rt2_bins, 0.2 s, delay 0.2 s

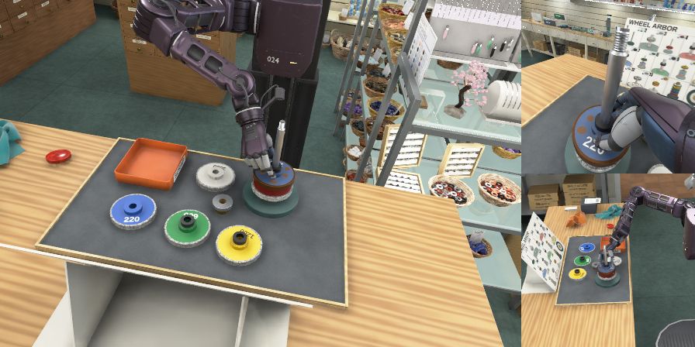R 534 28 106, -1 52 -85, 100 1 0, 23, tips 13 14 104, 13 64 105, 5 36 62, -8 34 55, -18 32 50. Base. Camera 1192 36 661, -75 -4 -66, -14 99 10

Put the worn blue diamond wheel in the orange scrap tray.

0 128 128 128 128 128 128 191 128 132 128 128 123 128 128 128 128 128 128 128 128 128 128 128 128 128
